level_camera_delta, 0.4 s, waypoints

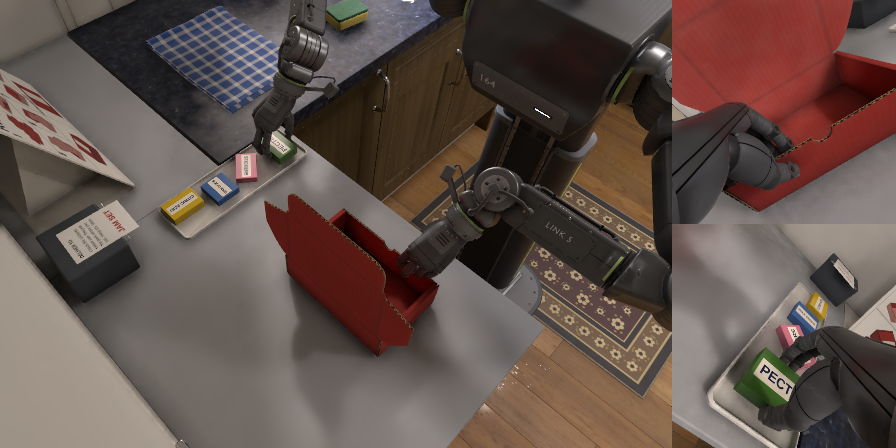R -102 815 769, 0 100 0, -70 0 -72, 43, tips 13 12 104, 20 68 105, 5 67 105, -8 34 53, -17 33 47. L 139 789 471, -28 96 9, 70 14 70, 0, tips 12 -32 104, 20 -45 105, 3 -44 106, -8 -35 47, -19 -35 43. Base. Camera 841, 2 82 57, 100 -2 0

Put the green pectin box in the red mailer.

R513457513500500500485t501523495i499487498m500487497r500500497l500501497 L501500500500500500509t500506500i500493500m500493500r500500501l500500501 B500500500
